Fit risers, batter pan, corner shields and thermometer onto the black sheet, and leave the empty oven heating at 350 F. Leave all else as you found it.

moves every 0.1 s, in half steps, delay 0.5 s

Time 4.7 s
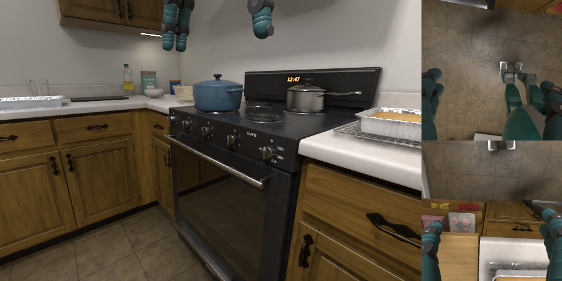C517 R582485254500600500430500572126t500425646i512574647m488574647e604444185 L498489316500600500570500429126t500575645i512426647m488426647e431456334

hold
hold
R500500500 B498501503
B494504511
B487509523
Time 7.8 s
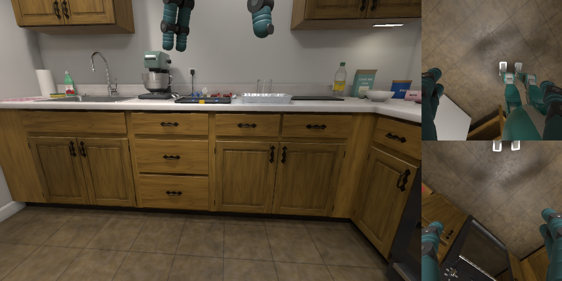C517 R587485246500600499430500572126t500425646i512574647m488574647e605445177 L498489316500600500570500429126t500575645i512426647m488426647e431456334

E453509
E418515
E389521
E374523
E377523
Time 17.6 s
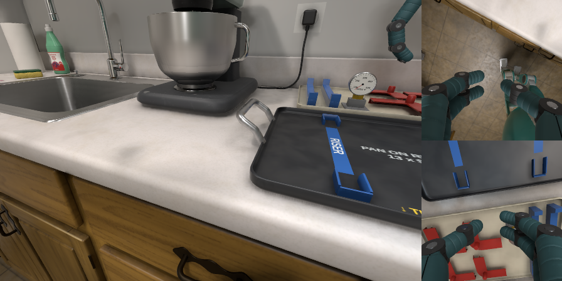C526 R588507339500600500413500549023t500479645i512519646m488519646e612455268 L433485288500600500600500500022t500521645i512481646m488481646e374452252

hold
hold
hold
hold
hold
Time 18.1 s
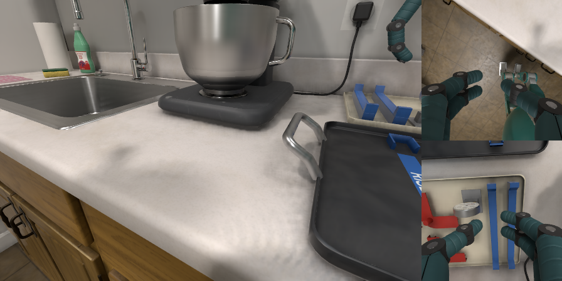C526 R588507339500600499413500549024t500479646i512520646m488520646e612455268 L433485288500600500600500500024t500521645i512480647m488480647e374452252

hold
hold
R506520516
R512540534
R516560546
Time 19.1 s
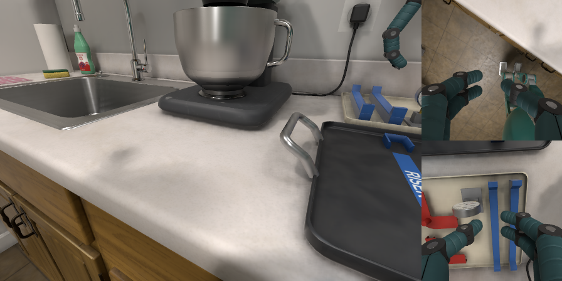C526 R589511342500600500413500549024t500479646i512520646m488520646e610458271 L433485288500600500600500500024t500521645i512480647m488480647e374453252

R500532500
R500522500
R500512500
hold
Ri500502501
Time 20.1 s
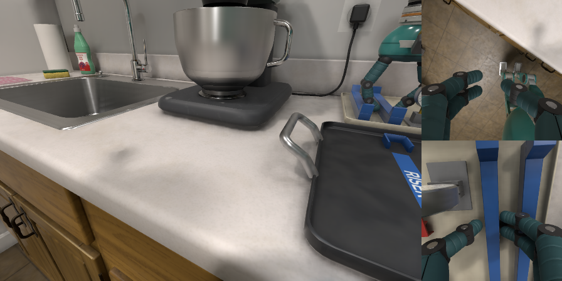C526 R593532351499600500412499548023t500479646i512519646m488519646e603469277 L433485288500600500600500500024t500521645i512480647m488480647e374453252

Rt500500499i500499500m500495500
Rt500505498i500497499m500497499
Rt500511496i500494498m500495498
Rt500515494i500491496m500492496
R500500498
R500472498i500490496m500491496
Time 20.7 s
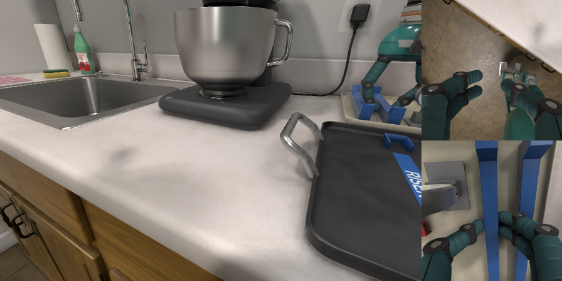C526 R592532351500600501412499548015t500483646i512515647m488515647e603469277 L433485288500600500600500500024t500521645i512480647m488480647e374453252

R500438500t500513495e498464500
R498404500e494448500
R494396492e496448496
R478410470
R460438446
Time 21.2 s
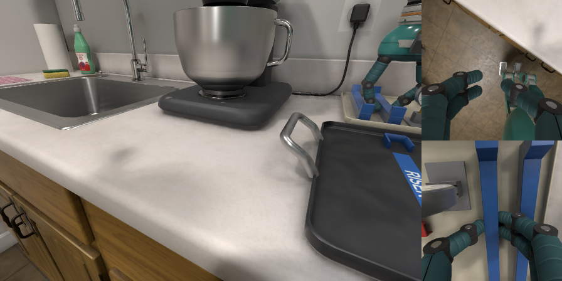C526 R592532350500600500412500548013t500484645i512514646m488514646e603469277 L433485288500600500600500500024t500521645i512480647m488480647e374453252

R446470424
R438490414
R434502408
R432504410e532486466
R432504410
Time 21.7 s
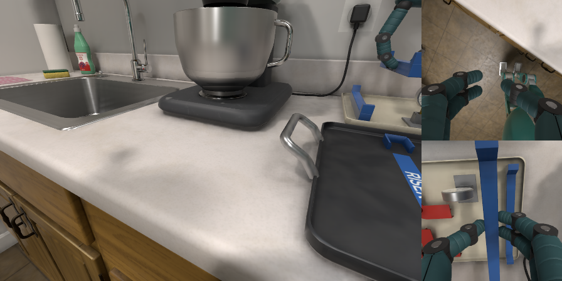C526 R589509346500600500412500548013t500484645i512514646m488514646e604458275 L433485288500600500600500500024t500521645i512480647m488480647e374453252

R432504410
R432502408
R434504410
R432504410
R432502410
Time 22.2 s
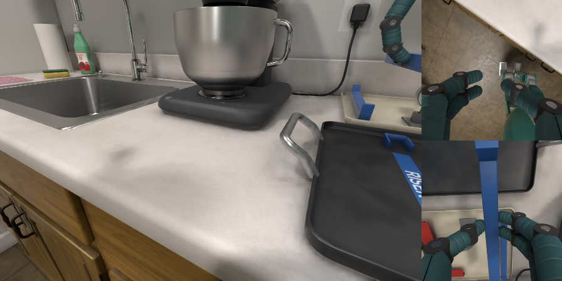C526 R572506323501600501412501548013t500484645i512514646m488514646e616454264 L433485288500600500600500500024t500521645i512480647m488480647e374452252

R434502410e488486508
R436502414e484484514
R444502426
R458504446498502502500
R478500472
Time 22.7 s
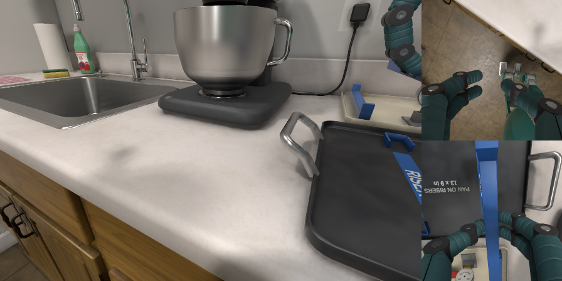C526 R554507299501600500412501548013t500484645i512514646m488514646e618452261 L433484288500600500600500500024t500521645i512480647m488480647e374452252

R494500490
hold
hold
R516514506
R534532512498500502500
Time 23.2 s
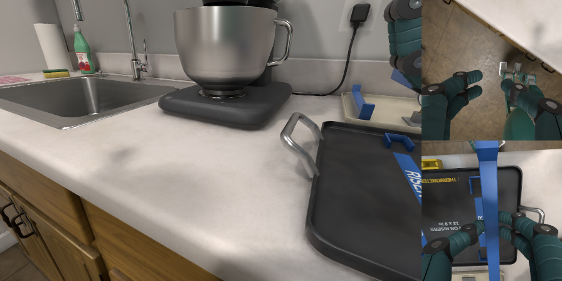C526 R540507280500600500413500549013t500484645i512514646m488514646e614449265 L433485288500600500600500500024t500521645i512480647m488480647e374453252

R548546516496498504500
R554554518496498504500
R538560514
R516558506
R504548502
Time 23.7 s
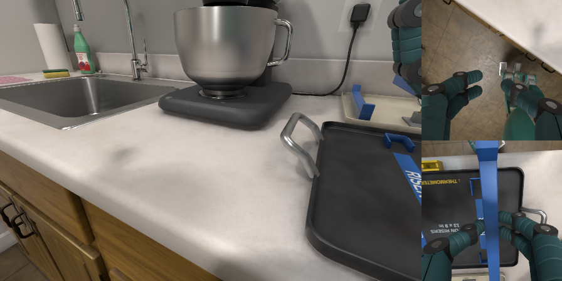C526 R542510280500600500413500549013t500484645i512514646m488514646e615450264 L433485288500600500600500500024t500521645i512480647m488480647e374453252

R500534502
R502518502
R502506504
R504502506
R504502506
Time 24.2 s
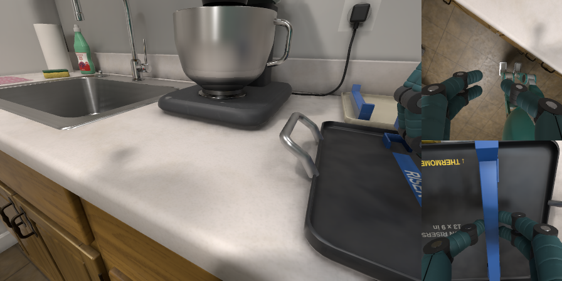C526 R551524283497600497412499548013t500484645i512514646m488514646e622457258 L433485288500600500600500500024t500521645i512480647m488480647e374453252

R502506502502500498500
R498510500504500498500
R498512498506500496500
R498512498506500496500
R498506498504500498500m500490496
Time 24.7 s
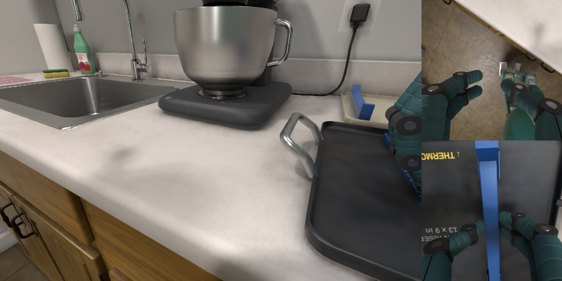C526 R552528284497600497412499548013t500484645i512514646m488514646e622460258 L433485288500600500600500500024t500521645i512480647m488480647e374453252

hold
hold
R500500498
R500498498
R502498502
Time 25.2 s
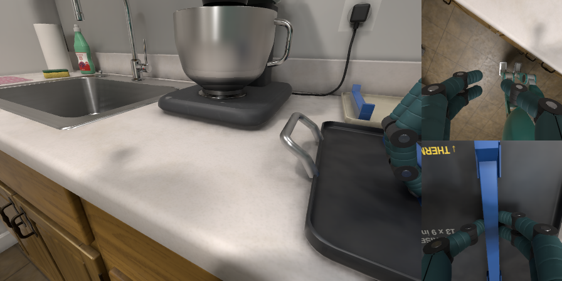C526 R552531284500600501412499548013t500484645i512514646m488514646e622461259 L433485288500600500600500500024t500521645i512480647m488480647e374453252

R502498504
R502502504
R500508502
R500510502
R500508502
hold
R502504500
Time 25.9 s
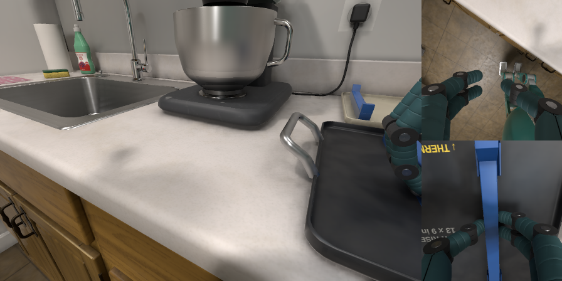C526 R552530284500600501412499548013t500484645i512514646m488514646e622461259 L433485288500600500600500500024t500521645i512480647m488480647e374453252

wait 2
Rt500506498i500495499m500495498
R502502500t500501500i500499500m500499500
Rt500498500i500501500m500501500
Rt500497500i500503500m500503500
Rt500496500i500504500m500504500
R500496500
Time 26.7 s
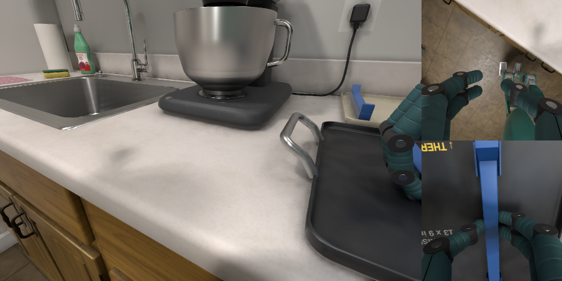C526 R552532284500600502412499548013t500484645i512515646m488515646e622462259 L433485288500600500600500500024t500521645i512480647m488480647e374453252

R500472500i500503500m500503500e500478496
R500446504t500499500m500502500
R508430520t500499500m500502500
R518430542i500501500
R528446568
R534470584
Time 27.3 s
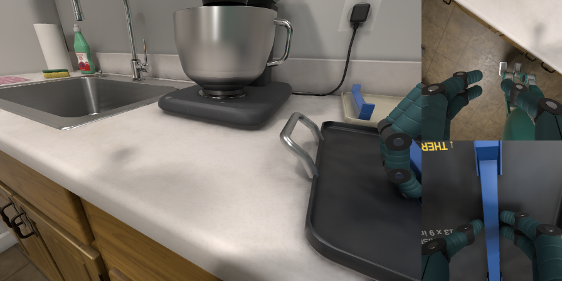C526 R552531284500600502412499548022t500479646i512519647m488519646e622462259 L433485288500600500600500500024t500521645i512480647m488480647e374453252

R538482590498500500500
R540484592
R540484592e480500524
R538484592e474498528
R538484592500500498500
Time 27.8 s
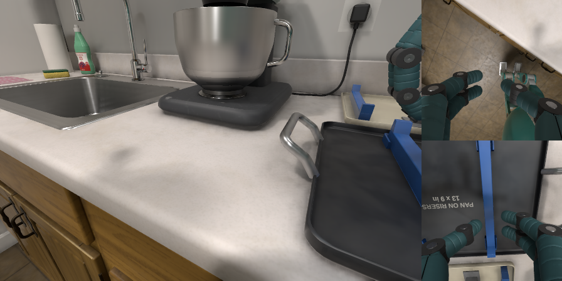C526 R557515296500600502412499548025t500478646i512520647m488521646e622454257 L433485288500600500600500500024t500521645i512480647m488480647e374453252

R538484592
R540488590
R538486586
R530486572
R522490554
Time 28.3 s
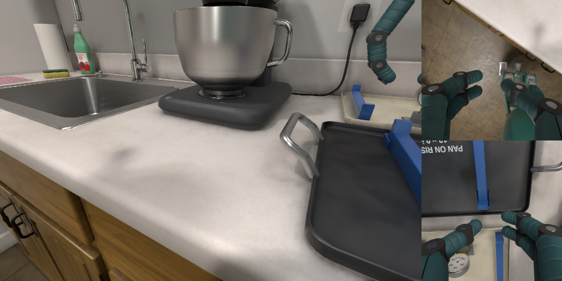C526 R567511320500600500412499548025t500478646i512521647m488521646e617455263 L433485288500600500600500500024t500521645i512480647m488480647e374453252

R512494530
hold
hold
R500500500
R502504504
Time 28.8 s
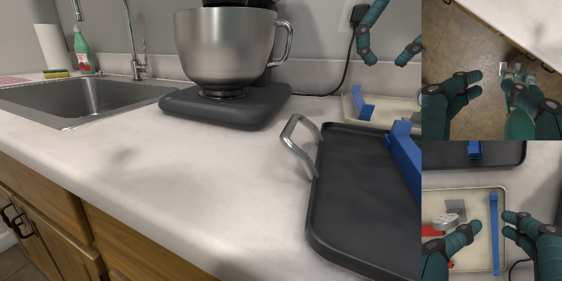C526 R576508342500600500412500548025t500478646i512521647m488521646e606457273 L433485288500600500600500500024t500521645i512480647m488480647e374453252

R508520516
R516540530
R522558542498500500500
R524568548
R518566538
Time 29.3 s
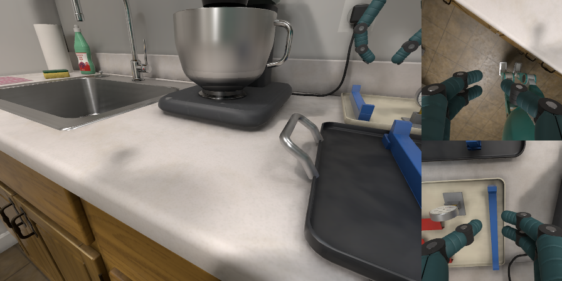C526 R577507345500600500412500548025t500478646i512521647m488521646e603457275 L433485288500600500600500500024t500521645i512480647m488480647e374453252

R510560520
R504552508e496518504
R504542502e504514500
R506528498e508512496
R508516496
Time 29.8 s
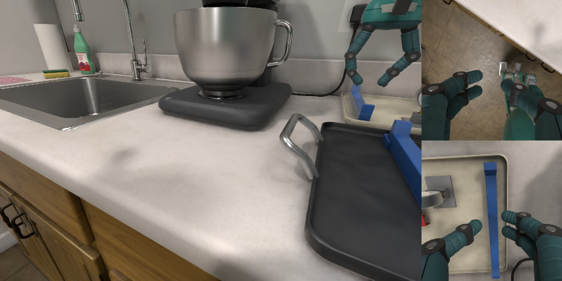C526 R582520354500600499412500548025t500478646i512521647m488521646e596463280 L433485288500600500600500500024t500521645i512480647m488480647e374453252

R506506496
R504504498
hold
hold
hold
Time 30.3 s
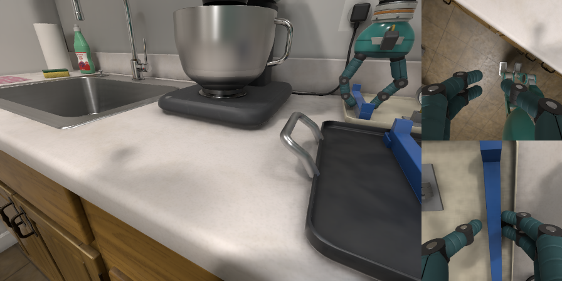C526 R584531355500600500412500548025t500478646i512521647m488521646e594469282 L433484288500600500600500500024t500521645i512480647m488480647e374453252

Rt500505500i500495500m500495500
hold
Rt500505500i500495500m500495500
Rt500505500i500495500m500495500
Rt500505500i500495500m500495500
Rt500502499i500498499m500499499
Rt500507497i500495498m500495498
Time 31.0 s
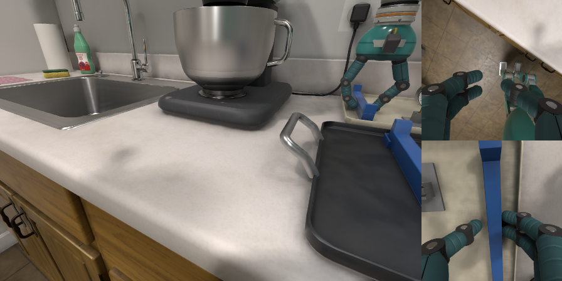C526 R584532355500600500412500548024t500479646i512520647m488520647e595469281 L433485288500600500600500500024t500521645i512480647m488480647e374453252

Rt500512494i500492496m500492496
R500488500t500513494i500490496m500490496
R500458498i500490496
R498428498
R498404498t500512495
R492402488500498500500
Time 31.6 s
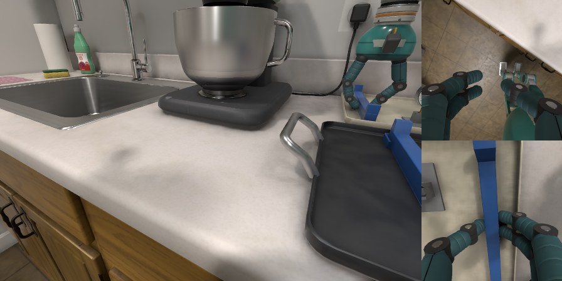C526 R584532355500600500412500548015t500484646i512515647m488516647e595469281 L433485288500600500600500500024t500521645i512480647m488480647e374453252

R476416464500492500500
R458444440500486500500e550464464
R446474422500484500500e556476458
R440496410500482500500e554488460
R436504408498482500500e544494466
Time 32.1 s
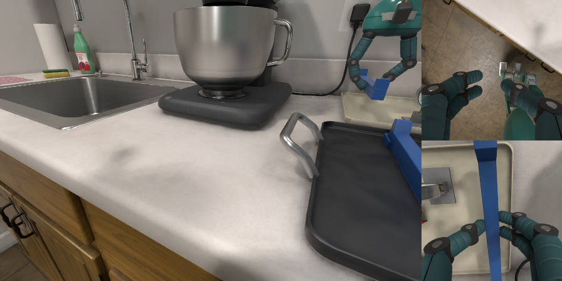C526 R584518355500600500412500548013t500485645i512515646m488516646e595463281 L433485288500600500600500500024t500521645i512480647m488480647e374453252

R436506408498482500500e534494472
R436502408498480502500e526494476
R436502408498480502500e518494482
R436506410498480500500e510494488
R440506416498482500500
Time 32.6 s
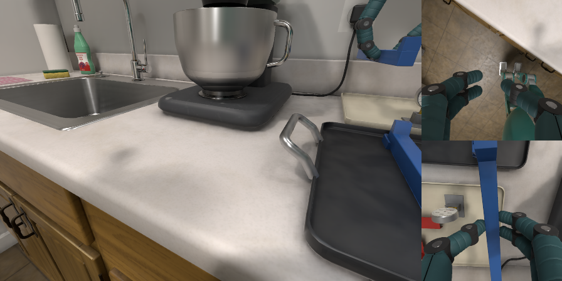C526 R573505339501600501407500537013t500485645i512515646m488516646e607455272 L433485288500600500600500500024t500521645i512480647m488480647e374453252

R452502432500486502500
R466504452498490502500
R484500476
hold
hold
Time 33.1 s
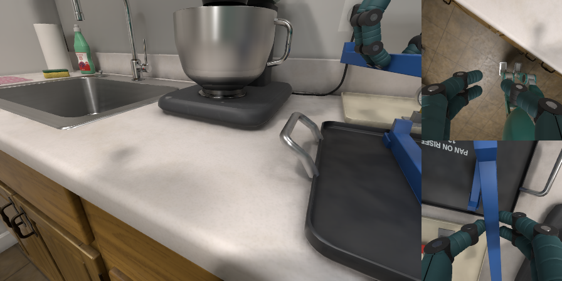C526 R556506314501600500402501520013t500485645i512515646m488516646e613453267 L433485288500600500600500500024t500521645i512480647m488480647e374453252

hold
B497499493
B490496479
B482493462
B476490448
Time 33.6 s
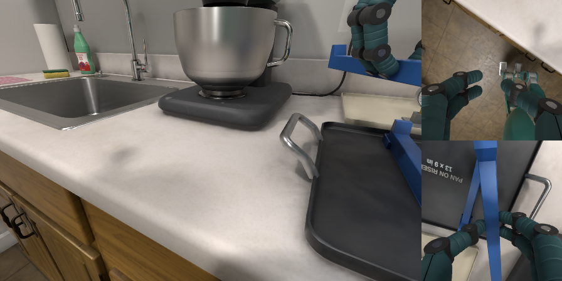C526 R549507303500600500401500512013t500485645i512515646m488516646e613453266 L433485288500600500600500500024t500521645i512480647m488480647e374453252

R502498494502500500500 B471488438
R500500498 B469487433
B469488433
B471489437
B475490446
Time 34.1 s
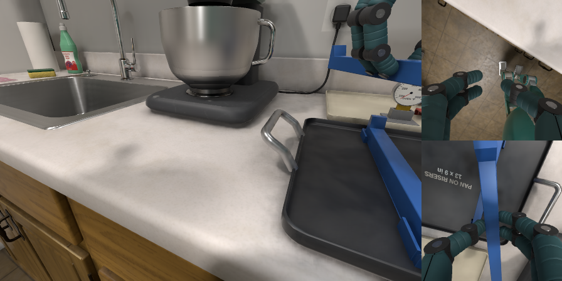C526 R549507303501600499401501513013t500485645i512515646m488516646e614453266 L433485288500600500600500500024t500521645i512480647m488480647e374453251

B481493459
B489496476
hold
hold
hold
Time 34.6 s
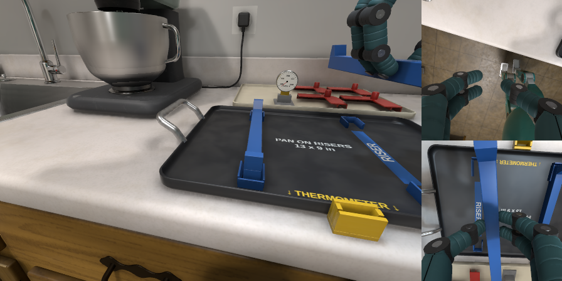C526 R549507303500600500401500513013t500485645i512515646m488516646e613453266 L433485288500600500600500500024t500521645i512480647m488480647e374453252

hold
hold
hold
hold
R491518515498502500500
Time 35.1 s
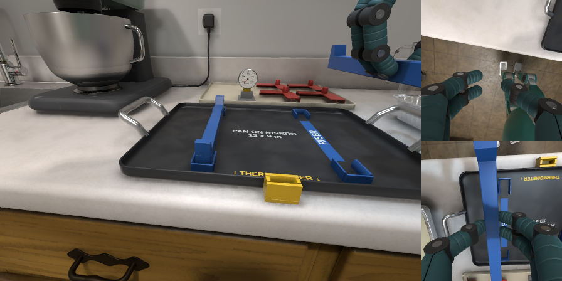C526 R548507303500600500401500513013t500485645i512515646m488516646e613453266 L433485288500600500600500500024t500521645i512480647m488480647e374453252

R482536528496502500500
R476552538496502502500
R472560542496504502500
R480566528
R490562514
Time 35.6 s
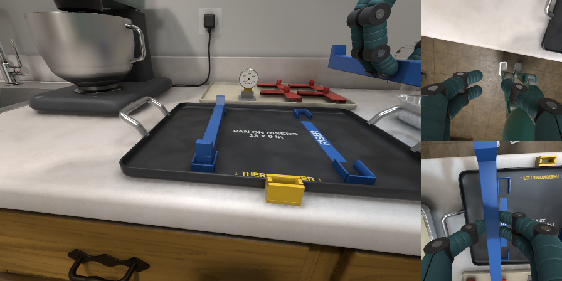C526 R549507303501600500401501513013t500485645i512515646m488516646e613453266 L433485288500600500600500500024t500521645i512480647m488480647e374453252

R498548504
R500534502
R500518502500500500500
R500508504
R502500508
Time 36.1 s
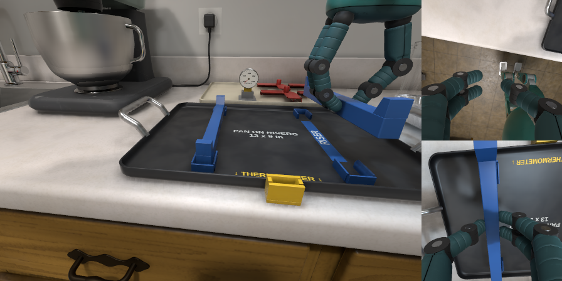C526 R543521311500600496401500515013t500485645i512515646m488516646e606461274 L433485288500600500600500500024t500521645i512480647m488480647e374453252

R502500508
R500506504504500500500
R500510500506500500500
R500512496506500500500
R500510496506500500500
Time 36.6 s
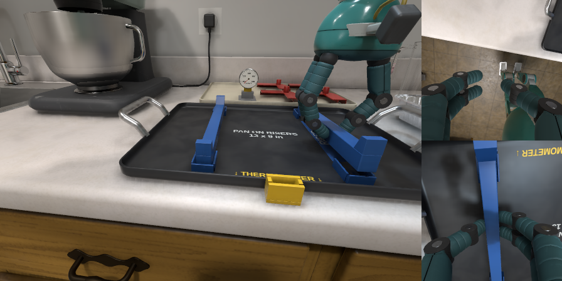C526 R542529312500600496401500515013t500485645i512515646m488516646e606465275 L433485288500600500600500500024t500521645i512480647m488480647e374453252

hold
R500506498 L500500500
hold
hold
R500502496
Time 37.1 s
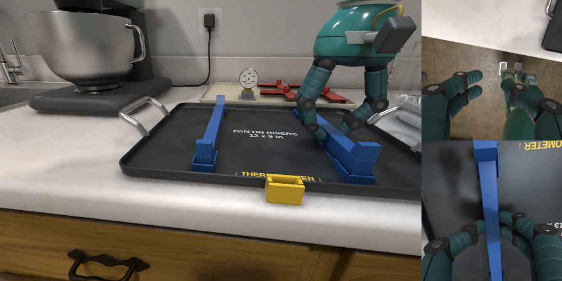C526 R543531313500600499401500515013t500485645i512515646m488515646e606466274 L433485288500600500600500500024t500521645i512480647m488480647e374453252

R500494498
R500494502
R500498506
R500504504e496494502
R500508502
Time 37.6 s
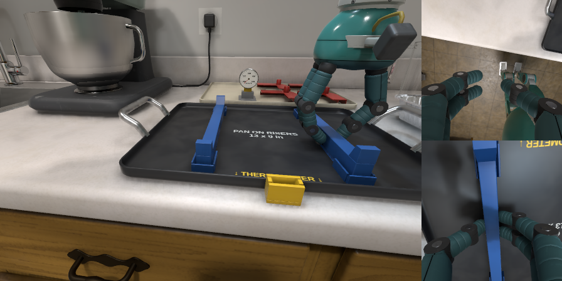C526 R543532313500600501401499515013t500485645i512515646m488515646e607466274 L433485288500600500600500500024t500521645i512480647m488480647e374453252

R500508502
R500508502
hold
hold
Rt500506498i500495498m500495498 L522508516500498500500t500504500i500496500m500496500e512496518
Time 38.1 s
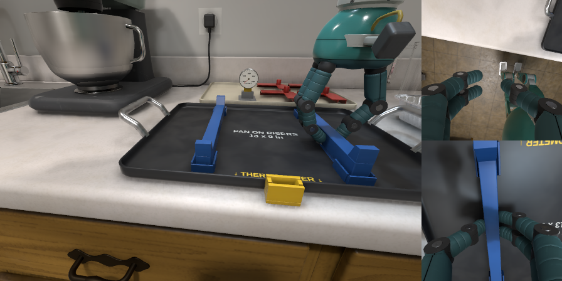C526 R543532314500600501401500515013t500485645i512515646m488515646e606466274 L433485288500600500600500500024t500521645i512480647m488480647e374453252

Rt500500501i500499500m500499500 L548516532500494500500e532490542
Rt500499500i500502500m500501500 L568522546500492500500e546488556
Rt500498499i500503500m500503500 L576524552500492500500e558496566
Rt500497499i500504500m500504500 L580526554502492500500e564506568
R500496498t500497500m500504500 L582528554502490500500e570514568
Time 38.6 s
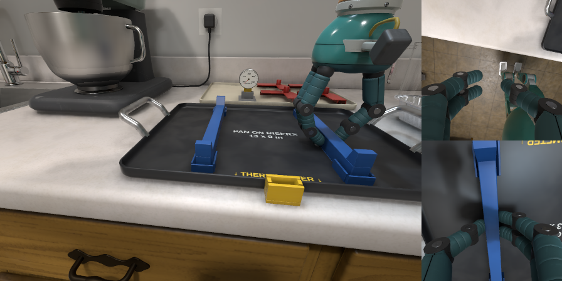C526 R543532314500600501401499515013t500485645i512515646m488515646e606466274 L434485288500600500600500501024t500521645i512480647m488480647e374453252

R500472498t500496500i500503500m500502500 L582526556502490500500e572512560
R502448500t500497500 L582528556502490498500
R518430506500494500500t500498500 L582526554502492498500
R538428510500488498500m500501500 L582528554502492500500
R562440516500482498500 L582528554502490500500
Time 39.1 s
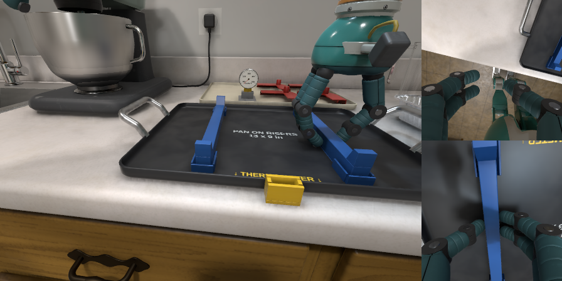C526 R543533314500600501401500515019t500482645i512518646m488519646e606466274 L453492301500600500600500508032t500525645i512476647m488476647e387452267

R580460520498476500500 L582528554502490500500
R588470524498472500500 L582528556502490500500
R590474526500472498500 L578526554502492500500
R590476526500472498500 L564522544502494498500
R586476524500474498500e522486474 L548516532502494498500
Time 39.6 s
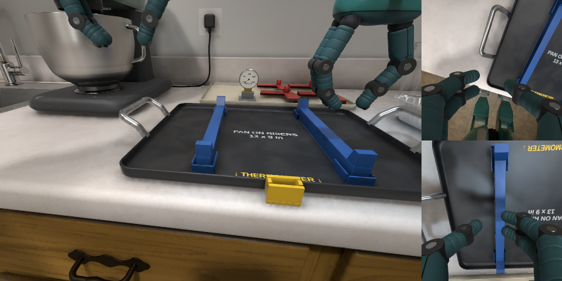C526 R548518315500600501400500509025t500479645i512520646m488521646e608460272 L475499316500600500599500517032t500525645i512476647m488476647e408456282

R570480518500478498500 L526508518
R550486512500484498500
R526492508500492500500
R508498504
hold
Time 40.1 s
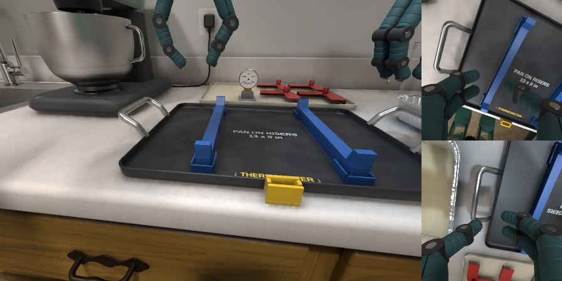C526 R572510322500600500401500484025t500479645i512520646m488521646e617457264 L494506330500600500597500525032t500525645i512476647m488476647e432459289

R500500500
hold
B502497495
B506491487
B509484478
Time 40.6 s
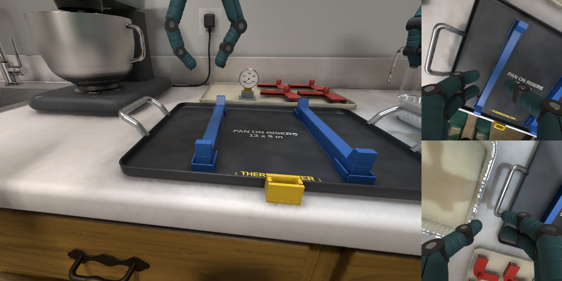C526 R581507324500600500403500475025t500479645i512520646m488521646e619455261 L496507331500600500597500526032t500525645i512476647m488476647e436459289

B513478469
B515472462
B517468457
R500500500500498500500 B519466453
B519465450
B519464450
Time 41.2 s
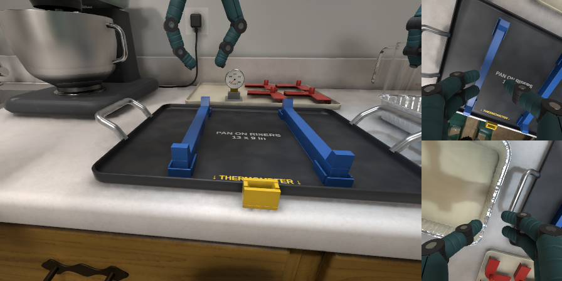C526 R581507324501600500403501475025t500479645i512520646m488521646e618455261 L496507331501600500597499526032t500525645i512476647m488476647e434459288

R500500498 L500500498 B519465451
B518468455
B516472460
L498500501500500500500 B513477467
B510482475
